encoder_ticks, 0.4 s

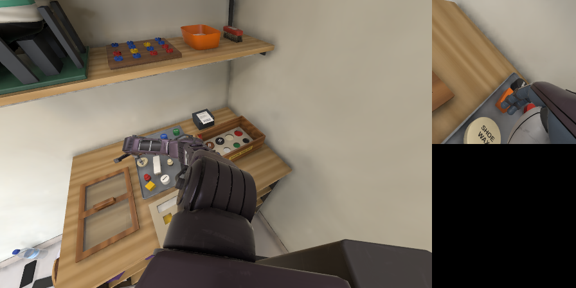R joints 25 47 -23 68 23 -59 54, 517 -476 63, -1 1 -100, 69 -73 -1, 67, tips 12 0 105, 20 79 105, 5 79 105, -8 34 56, -18 33 49. Torso joints 825. Base. Head -83 49. Camera 60 -81 684, 8 -65 -75, -99 -12 0
2333,2588,1785,2817,2307,1376,2665,67,12,0,105,20,79,105,5,79,105,-8,34,56,-18,33,49,825,0,0,2048,1104,2602

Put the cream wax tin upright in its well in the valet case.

2343,2546,1787,2761,2239,1378,2737,67,13,0,105,20,79,105,5,79,105,-8,34,55,-18,34,49,825,0,0,2048,1104,2602
